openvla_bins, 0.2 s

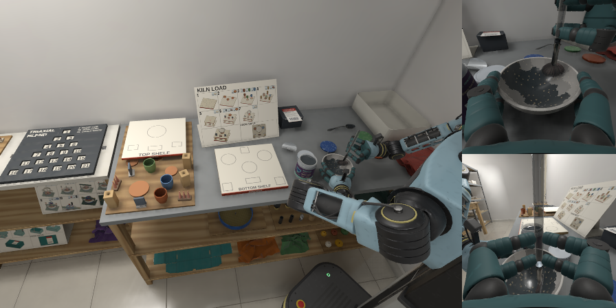R 508 -20 1122, -100 -2 -3, -1 -72 70, 4, tips 19 -10 108, 19 10 108, -19 10 108, -19 -10 108. L 482 74 1153, 22 -54 82, 97 17 -14, 112, tips 19 66 131, 19 -66 131, -19 -66 131, -19 66 131. Base. Camera 918, 2 -70 -72

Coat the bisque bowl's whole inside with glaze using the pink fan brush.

127 140 117 128 128 128 0 128 127 129 128 128 128 128 128 128 128 128 128 128 128 128 128 128 128 255 128 128 128 128 128 128 128 128 128 128 128 128 128 128 128
